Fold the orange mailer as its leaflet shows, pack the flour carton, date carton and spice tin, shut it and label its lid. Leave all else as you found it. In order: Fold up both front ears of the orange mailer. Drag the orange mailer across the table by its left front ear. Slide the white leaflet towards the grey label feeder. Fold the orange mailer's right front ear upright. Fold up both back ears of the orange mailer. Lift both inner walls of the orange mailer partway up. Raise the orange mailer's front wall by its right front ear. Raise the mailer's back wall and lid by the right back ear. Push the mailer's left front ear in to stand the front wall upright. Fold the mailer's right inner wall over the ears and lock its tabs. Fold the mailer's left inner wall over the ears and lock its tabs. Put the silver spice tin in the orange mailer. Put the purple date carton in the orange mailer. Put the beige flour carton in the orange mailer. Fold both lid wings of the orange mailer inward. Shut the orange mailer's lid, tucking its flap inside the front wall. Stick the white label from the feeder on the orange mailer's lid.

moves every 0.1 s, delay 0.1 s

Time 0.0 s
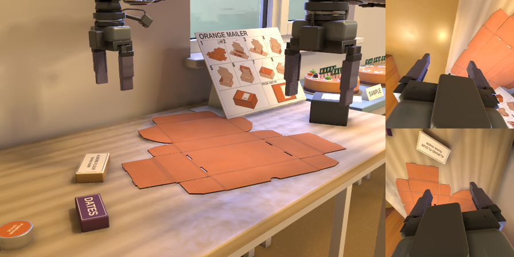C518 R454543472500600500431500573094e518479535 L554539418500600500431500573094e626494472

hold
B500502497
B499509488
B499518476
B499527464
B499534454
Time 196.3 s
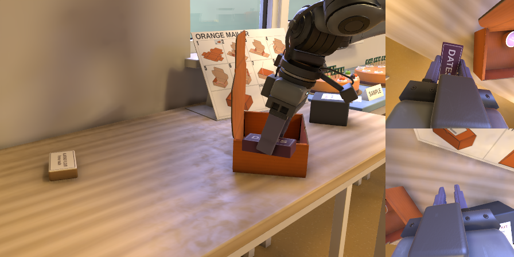C518 R562567543468593518549500587024e658510566 L536561425472595513542500591044e627481389

L513498549501494500500
L512499549501495500500
L511498547500496501500
L510498545500496501500e491502495
L510499541500496500500e461502472
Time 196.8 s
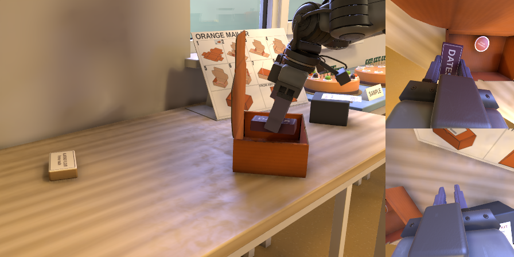C518 R562567544468593518549500587024e658510566 L542560449471595511534500594044e632486398

L508499538500496500500e431504462
L508499536501496500500e417507472
L509499533501496500500e420510491
L509499530500496500500e426513506
L509500529500497499500e428512517
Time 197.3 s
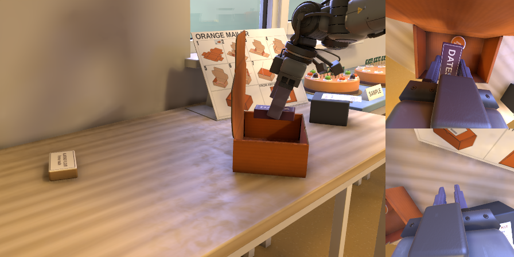C518 R562567543468593518549500587024e658510566 L547559472470595508526500597044e589491386

L509500528500497499500e430509524
L508499528500497499500e437505529
L508499529500497500500e450504531
L508499526e467504528
L506499516501499499500e485504517
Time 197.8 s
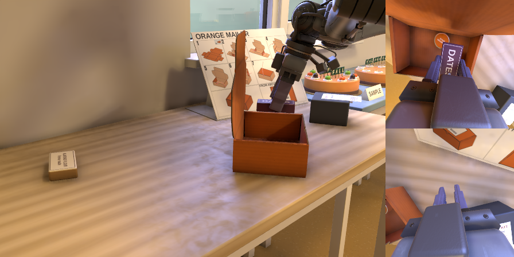C518 R562567543468593518549500587024e658510566 L550559485469595506521500598044e560493398

L504499507e497503507
L502499503e500501502
L501499501500500500500e501500500
L500500500
L500500500
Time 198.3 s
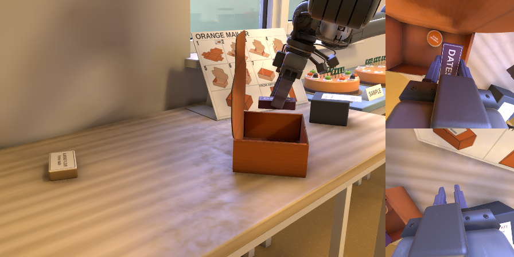C518 R562567543468593518549500587024e658510566 L552559489470595506519500598044e556494402

hold
L500508501
L500528501
L501545501
L501551499
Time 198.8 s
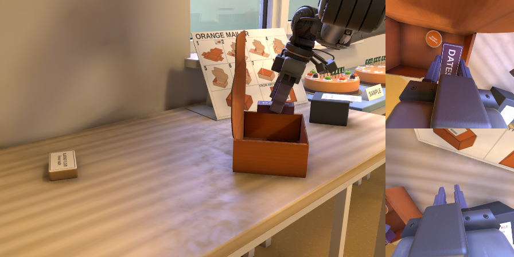C518 R562567543468593518549500587024e658510566 L551567490470595506520500598044e571499402

L499545498e538510505
L499530499
L499515500500500500510
L500506500
hold
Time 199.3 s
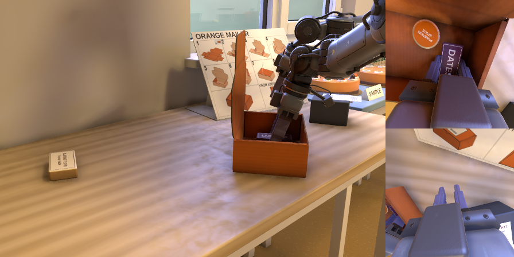C518 R562567543468593518549500587024e658510566 L551584490470595506519500598044e582502405

hold
hold
hold
hold
hold
L500476500
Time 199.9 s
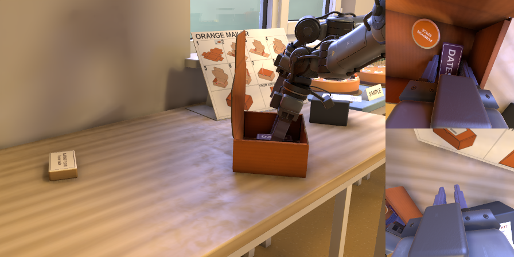C518 R562567543468593518549500587024e658510566 L552584489470595506519500598054e582503404

L500453500
L498446498
L498451494500501500530
L497469482
L496487470500501499500
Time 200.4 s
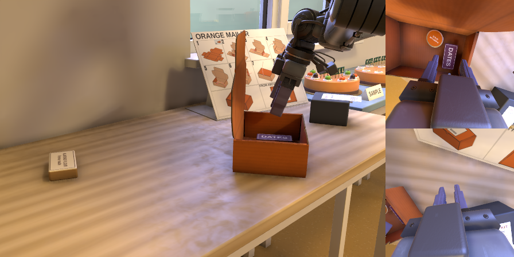C518 R562567544468593518549500587024e658510566 L550561486469595507520500598058e563494399

L498496466500502499500
L497499467499503500500
L493500470e566487476
L493500469500502500500e575486486
L494501466500502500500e579484496
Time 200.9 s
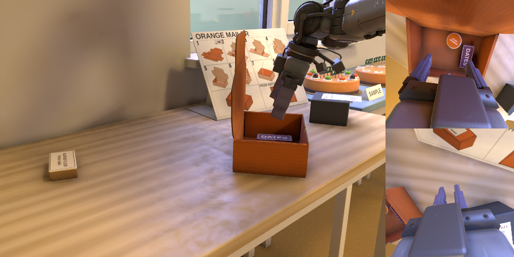C518 R562567544468593518549500587024e658510566 L549560471471595508524500597084e590490386

L492501463500503501500
L491501459500503501500
L492500455499503500500
L492500452499503499500
L492501450499504499500
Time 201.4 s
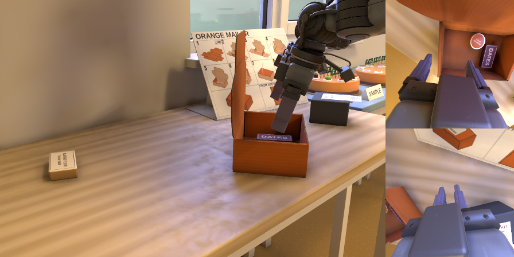C518 R563567543468593518549500587024e658510566 L545560449472596509529500596084e627482390

L492501448500504499500
L492501446500504499500
L491500447499504499500e497488487
L487501449499504500500e500501501
L483503451500505500500e495511506
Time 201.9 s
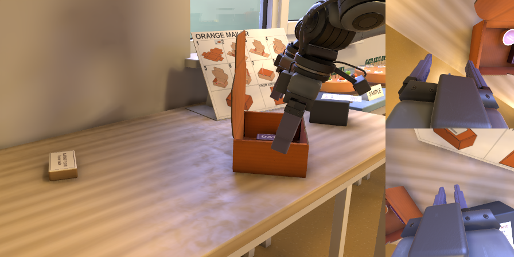C518 R562567543468593518549500587024e659510565 L541560419474596510536500593084e628475384

L473504458500507499500e478511495
L462504466499508499500
L453505475499509500500
L450507483500510500500
L449507487500510500500
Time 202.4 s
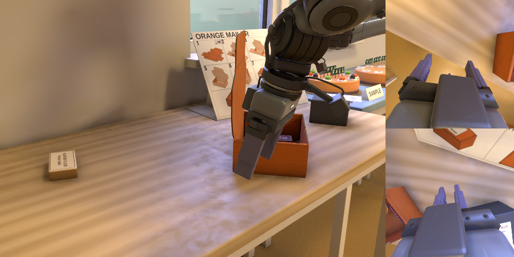C518 R562567543468593518549500587024e658510566 L522563400476596514550500587084e614479380

L449507488499510500500
L449507488499509500500
L449507488500509500500
L448507488500510500500
L449507488500510500500
